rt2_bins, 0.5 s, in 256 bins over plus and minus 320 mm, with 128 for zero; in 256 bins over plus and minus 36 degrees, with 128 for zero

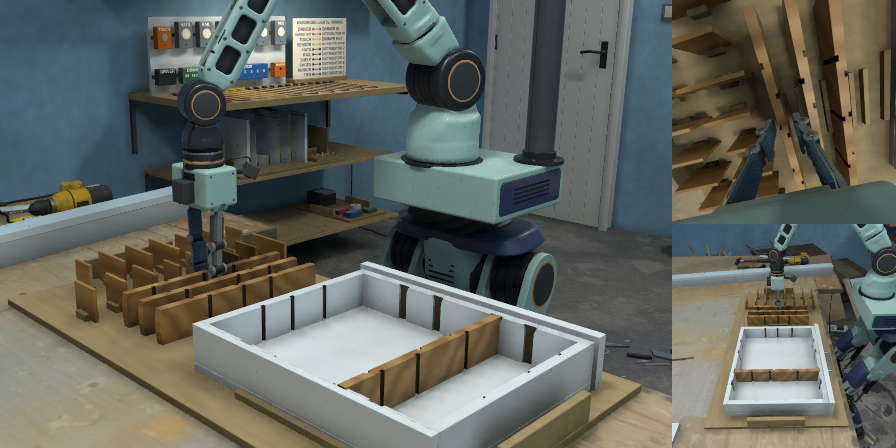R 454 -149 840, 0 0 -100, 1 100 0, 30. Base. Camera 1201 867 1268, -69 -67 -26, -70 72 1

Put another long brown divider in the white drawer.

0 128 128 127 128 128 128 254 128 128 128
